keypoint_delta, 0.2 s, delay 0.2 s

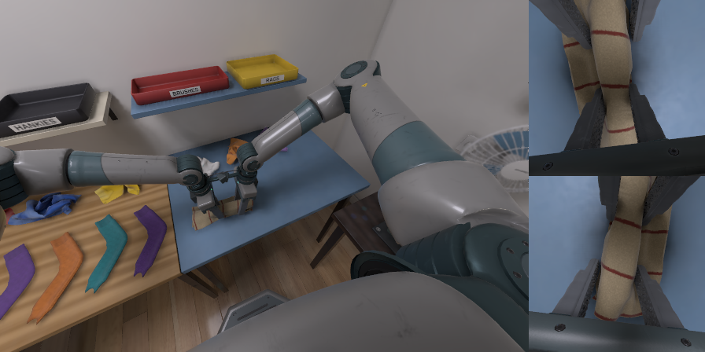R -101 623 373, -22 97 -8, -35 -1 94, 51. L -178 622 349, 13 99 5, 35 0 -94, 32. Base. Head -23 49. Camera 643, 0 76 65, 100 0 0

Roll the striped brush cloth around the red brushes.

R500500500497500508503500493 L500500500499500505502500495 B500500500
